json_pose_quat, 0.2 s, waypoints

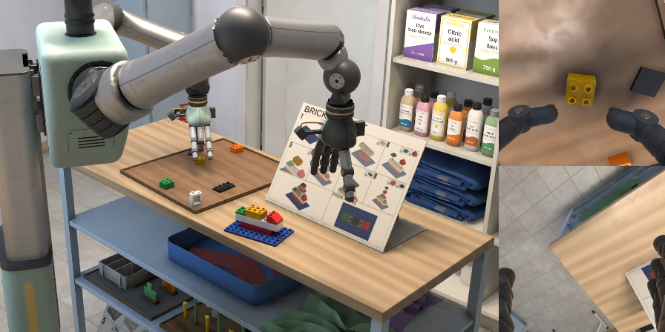R 550 -301 1143, 0 0 -100, 0 100 0, 126, tips 0 -75 145, 23 74 147, 0 74 147, -23 74 147. L 427 507 919, 1 0 -100, 11 99 0, 41, tips 0 30 129, 23 -102 129, 0 -28 130, -23 -101 130. Base. Camera -65 -1720 1835, 26 88 -39, 96 -28 1
{"right": {"position": [0.550, -0.301, 1.143], "rotation": [0.001, 0.000, -1.000, 0.000], "gripper": 0.126, "thumb": [0.000, -0.075, 0.145], "index": [0.023, 0.074, 0.147], "middle": [0.000, 0.074, 0.147], "ring": [-0.023, 0.074, 0.147]}, "left": {"position": [0.427, 0.507, 0.919], "rotation": [0.004, 0.057, 0.998, 0.002], "gripper": 0.041, "thumb": [0.000, 0.030, 0.129], "index": [0.023, -0.102, 0.129], "middle": [0.000, -0.028, 0.130], "ring": [-0.023, -0.101, 0.130]}, "base": [0.000, 0.000, 0.000]}

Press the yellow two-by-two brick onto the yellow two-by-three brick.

{"right": {"rotation": [0.000, 0.000, -1.000, 0.000]}, "left": {"position": [0.427, 0.506, 0.905], "rotation": [0.004, 0.070, 0.998, 0.001], "thumb": [0.000, 0.030, 0.128], "ring": [-0.023, -0.103, 0.129]}}
